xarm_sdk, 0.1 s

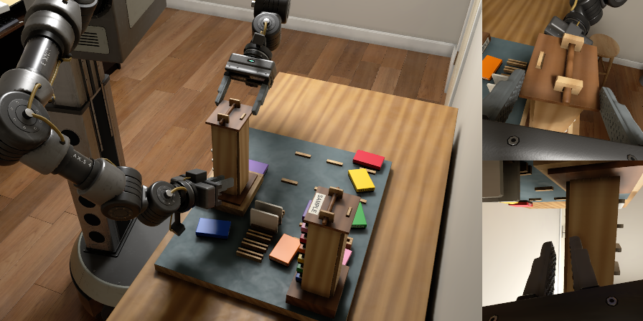R 434 -374 956, 46 81 -35, -88 40 -24, 17. L 439 -251 1089, -17 -87 -47, -98 19 0, 81. Base. Camera 653 -1228 1756, -16 75 -64, 98 21 0
right.set_servo_cartesian([433.9, -373.5, 955.8, -145.6, 65.0, -82.7])
right.set_gripper_position(133)
left.set_servo_cartesian([438.6, -250.8, 1089.0, 179.7, -61.9, -100.7])
left.set_gripper_position(625)
base.move(0.0, 0.0, 0.0)

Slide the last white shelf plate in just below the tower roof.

right.set_servo_cartesian([457.3, -380.4, 952.8, -182.8, 62.2, -121.7])
left.set_servo_cartesian([438.7, -250.6, 1089.2, 179.6, -61.8, -100.7])
left.set_gripper_position(549)
